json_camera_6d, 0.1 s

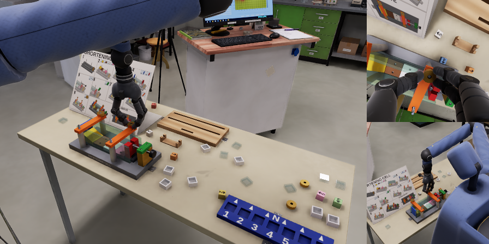R -211 -1 1105, 1 86 52, 98 10 -19, 19, tips 0 -21 176, 15 20 177, -15 22 178. Base. Camera 727, 2 -85 -53
{"arm": {"position": [-0.211, -0.001, 1.105], "rotation": [0.214, -0.506, 0.836, 0.977, 0.100, -0.189], "gripper": 0.019, "thumb": [0.000, -0.021, 0.176], "index": [0.015, 0.020, 0.177], "middle": [-0.015, 0.022, 0.178]}, "base": [0.000, 0.000, 0.000]}

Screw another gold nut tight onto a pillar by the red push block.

{"arm": {"position": [-0.209, -0.002, 1.105], "rotation": [0.593, -0.411, 0.692, 0.805, 0.297, -0.513], "gripper": 0.004, "thumb": [0.000, -0.009, 0.172], "index": [0.015, 0.011, 0.174], "middle": [-0.015, 0.010, 0.175]}, "base": [0.000, 0.000, 0.000]}
